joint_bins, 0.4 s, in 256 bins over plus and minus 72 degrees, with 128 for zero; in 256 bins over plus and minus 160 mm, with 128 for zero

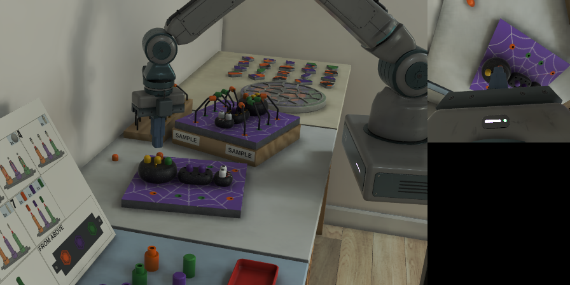R joints -11 45 3 84 -3 50 75, 636 130 896, 1 -1 -100, -87 -50 0, 0. Torso joints 520. Base. Camera 466 1450 1419, 3 -93 -36, -100 -5 5

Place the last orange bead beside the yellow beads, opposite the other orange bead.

138 139 132 112 116 128 91 60 128 128 128 128
